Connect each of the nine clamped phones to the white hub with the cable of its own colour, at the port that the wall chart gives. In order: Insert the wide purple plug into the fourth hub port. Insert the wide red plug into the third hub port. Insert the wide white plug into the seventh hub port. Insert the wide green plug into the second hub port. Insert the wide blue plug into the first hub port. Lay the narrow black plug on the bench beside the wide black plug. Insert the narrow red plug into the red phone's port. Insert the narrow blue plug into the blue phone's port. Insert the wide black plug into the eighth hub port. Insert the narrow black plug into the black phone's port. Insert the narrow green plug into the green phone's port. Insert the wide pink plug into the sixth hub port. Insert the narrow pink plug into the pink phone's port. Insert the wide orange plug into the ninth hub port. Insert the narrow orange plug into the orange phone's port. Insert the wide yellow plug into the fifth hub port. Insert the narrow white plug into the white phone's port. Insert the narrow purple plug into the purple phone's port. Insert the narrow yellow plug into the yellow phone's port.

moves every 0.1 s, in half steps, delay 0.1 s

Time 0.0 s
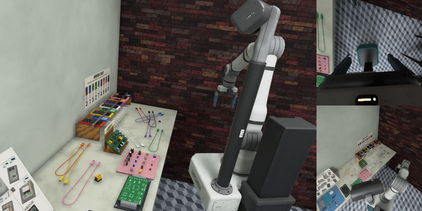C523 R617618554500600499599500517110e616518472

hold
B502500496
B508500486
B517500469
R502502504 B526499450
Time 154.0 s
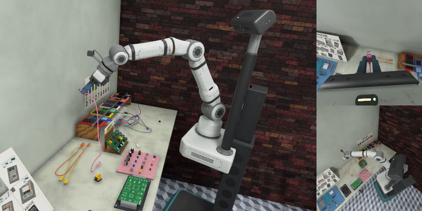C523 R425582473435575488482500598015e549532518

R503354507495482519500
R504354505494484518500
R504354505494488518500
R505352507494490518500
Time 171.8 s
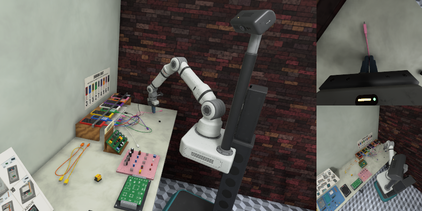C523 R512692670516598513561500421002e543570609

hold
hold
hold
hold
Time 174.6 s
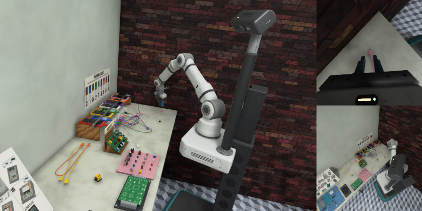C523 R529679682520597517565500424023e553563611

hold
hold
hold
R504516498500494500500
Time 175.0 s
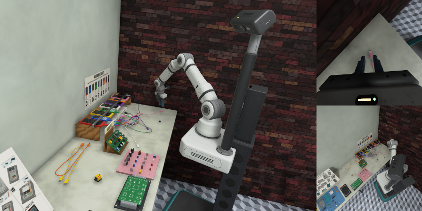C523 R528679682520596517565500424023e553563611

R507532495500488500500
R508546494499488498500
R506548498500490500500
R502542499500494500500
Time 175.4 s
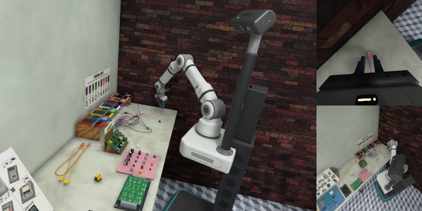C523 R529687682519596519570500429023e552566613

R502532499
R500518500
R499512498
R500508500
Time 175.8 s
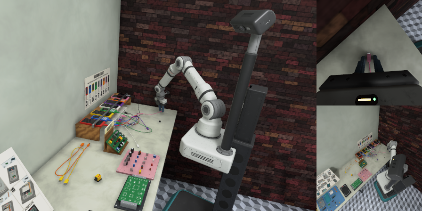C523 R530692682519596519571500430023e551569614

R500506500
R500506500
hold
hold
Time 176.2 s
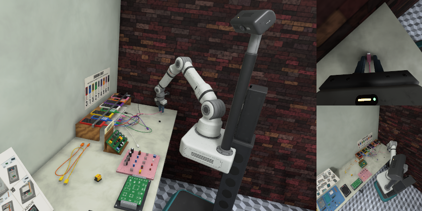C523 R530693682519596519571500430023e551569615

R500502500500500500476
hold
hold
hold
hold
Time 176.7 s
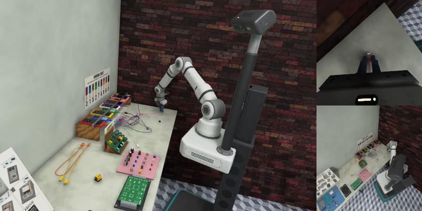C523 R530693682519596519571500430012e551569615

hold
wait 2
R498482501500498500500
R494458500500492500500
R482430503500472500500
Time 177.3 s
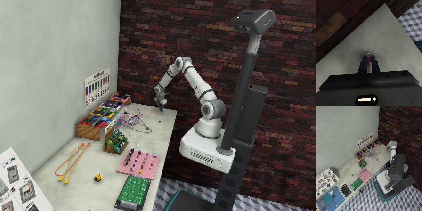C523 R529689682519596519573500431011e552567613

R469416504500448500500
R455414506502428499500
R446420505502418499500
R439428504502414499500
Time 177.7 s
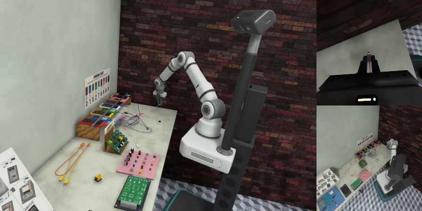C523 R521673683509596526595500469011e553557607

R436434503500412500500
R430440499500412500500
R424446495500414500500
R413452489502414499500
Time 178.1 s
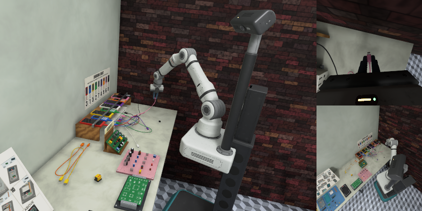C523 R507661683492596526596500529011e554553603

R404460484500412500500
R393472477501410502500
R383490475501410502500
R379516475501416502500
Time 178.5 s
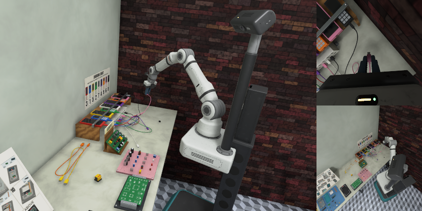C523 R486655679478596518562500578011e548556602

R382542476500426500500
R401558481500442500500
R420562486501458502500
R446550490501472502500
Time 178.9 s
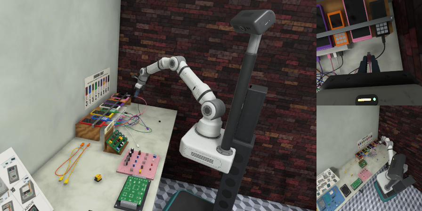C523 R466664675473596507524500597011e537572606

R463536494501482502500
R481518497
hold
hold
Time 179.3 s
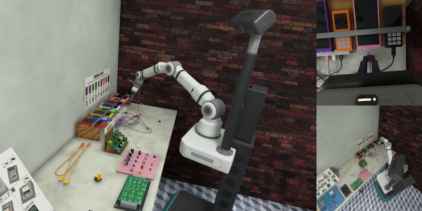C523 R460669674472596505516500599011e534578607

hold
hold
R494498502
R491498504
R487498505
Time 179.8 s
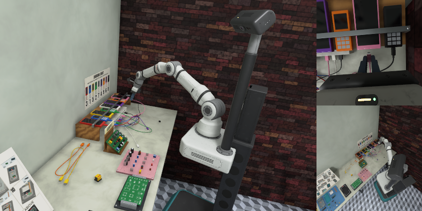C523 R460669674472596505516500599011e534579607

R488500503
R487500501
R486498502
R481498501
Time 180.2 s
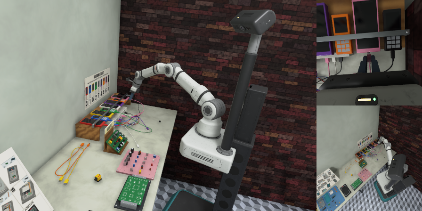C523 R458669675472596505517500599011e533581608

R477500503
R476500504
R479500502
hold
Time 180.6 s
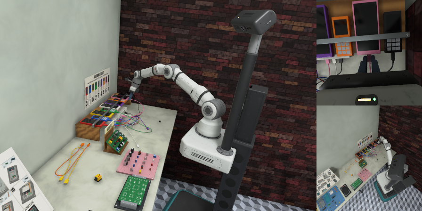C523 R457669675474596504517500599011e531584608

R479500502
hold
hold
R492500501
R502500499
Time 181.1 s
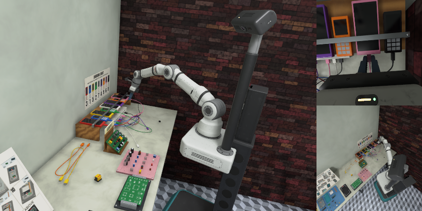C523 R457669675474596504517500599011e532584608

R504500498
hold
hold
R504498498499500498517
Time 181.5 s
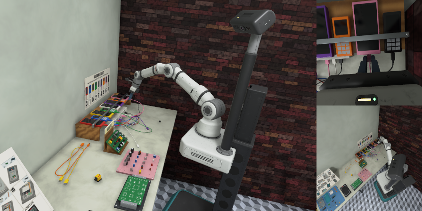C523 R457669675471596505517500599011e532581608

hold
hold
hold
hold
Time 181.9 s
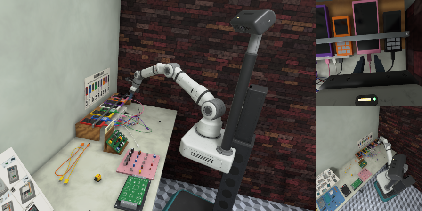C523 R457669675472596505517500599028e532581608

hold
R506478498
R507456491
R501434467500506500500
R494434438500514500500
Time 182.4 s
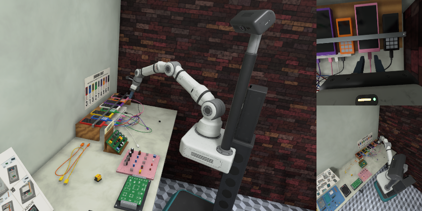C523 R458662673472596505518500598028e534575605

R480446404500524500500
R470466382499528498500
R461480369498530496500
R458486368498530496500
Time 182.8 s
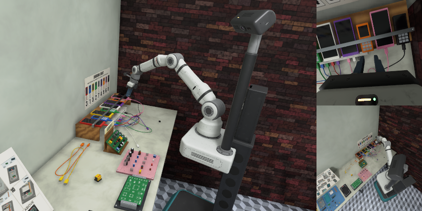C523 R453654651475596510535500594028e533560591

R461490369499532498500
R462494368497532499500
R462496368497532499500
R460498367497532499500
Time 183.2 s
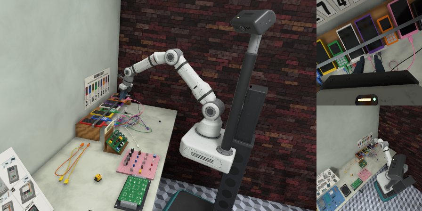C523 R444653625478597514555500584028e529553576

R460498367497532499500
R462500366497532497500
R461500369497532499500
R461500369497530499500
